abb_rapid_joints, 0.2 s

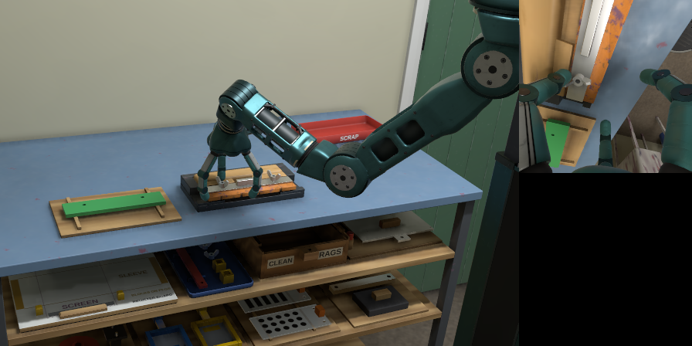R joints 47 35 82 -30 -89 -136, 397 -416 62, 0 0 -100, 13 99 0, 103, tips 0 -60 153, 52 30 152, -52 30 152. Torso joints 648. Base. Camera 883 921 772, -35 -83 -43, -93 36 7
MoveAbsJ [46.7,35.3,82.1,-29.8,-89.3,-136.4], vmax, fine, tool0;
g_MoveTo 103.0;
Set_thumb [0.0,-59.6,152.7];
Set_index [51.9,30.0,152.2];
Set_middle [-51.9,29.9,152.2];
Set_torso [647.8];
Set_base [0.0,0.0,0.0];

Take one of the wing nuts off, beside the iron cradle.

MoveAbsJ [47.8,36.5,79.6,-29.3,-87.8,-136.6], vmax, fine, tool0;
g_MoveTo 85.4;
Set_thumb [0.0,-49.4,152.1];
Set_index [42.8,24.9,152.2];
Set_middle [-42.8,24.9,152.2];
Set_base [0.1,0.0,0.0];
